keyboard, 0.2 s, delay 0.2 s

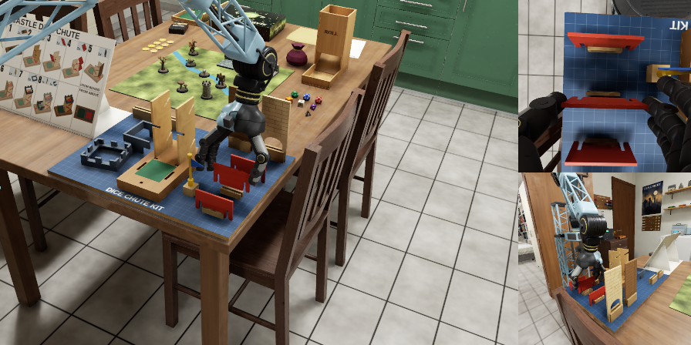R -32 764 1115, -16 94 -30, -89 -1 45, 98, tips 0 -61 175, 30 74 178, 0 60 180, -30 74 178. Base. Camera 855, 3 57 82, 100 -5 0

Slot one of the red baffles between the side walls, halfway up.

> r5 w3 x15
